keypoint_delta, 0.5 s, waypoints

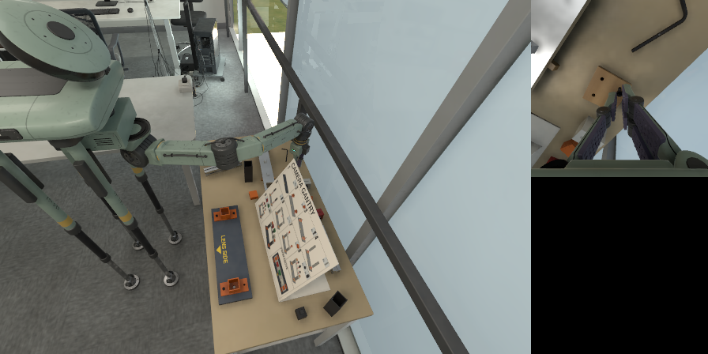R 184 889 856, 0 100 0, 62 0 78, 8. Base. Camera 939, 3 76 65, 100 -4 0

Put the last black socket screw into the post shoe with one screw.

R429414466504500505492500494 B500500500
